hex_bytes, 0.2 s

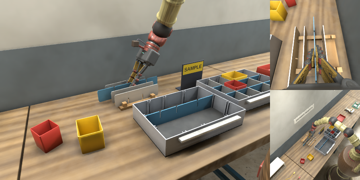R -33 321 711, -52 81 -27, -46 0 89, 3. Camera 369, -2 43 90, 100 5 0

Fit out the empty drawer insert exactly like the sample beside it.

8DD7E96C781B8037E1FFF
